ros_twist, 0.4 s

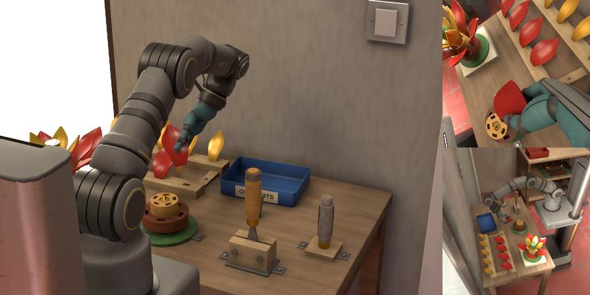R 451 103 949, -90 1 -44, 39 47 -79, 3, tips 13 32 104, 18 48 103, 3 47 101. Base. Camera -697 -588 1592, 80 41 -43, 45 -89 -1

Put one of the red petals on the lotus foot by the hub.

twist: {linear: {x: -0.096, y: -0.018, z: 0.013}, angular: {x: 0.00, y: 0.02, z: 1.28}}
gripper: {position: 0.000}
thumb: {thumb_x: 0.000, thumb_y: 0.000, thumb_z: 0.000}
index: {index_x: 0.000, index_y: 0.000, index_z: 0.000}
middle: {middle_x: 0.000, middle_y: 0.000, middle_z: 0.000}
cmd_vel: {linear: {x: 0.000, y: 0.000}, angular: {z: 0.000}}
